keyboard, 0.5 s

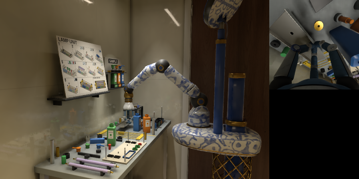R -44 380 1573, 0 99 -12, 13 -12 -98, 0, tips 0 -6 145, 8 4 146, -5 3 146. Base. Camera 430, 0 8 100, 100 0 0

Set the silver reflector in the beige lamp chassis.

> a11 r63 s71 k6 q4 z30
